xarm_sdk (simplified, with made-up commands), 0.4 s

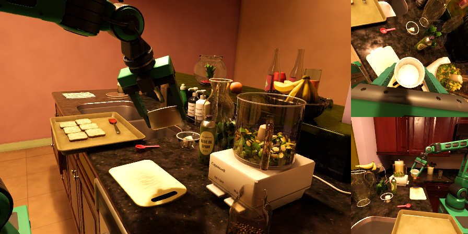R 700 -123 203, 49 14 -86, 71 -64 31, 87. Camera 348 -684 394, 54 79 -27, 83 -56 4
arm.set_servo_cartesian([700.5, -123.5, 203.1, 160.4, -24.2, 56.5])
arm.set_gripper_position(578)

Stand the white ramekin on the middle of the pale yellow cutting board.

arm.set_servo_cartesian([683.2, -99.0, 131.6, 174.2, -36.9, 49.8])
arm.set_gripper_position(512)
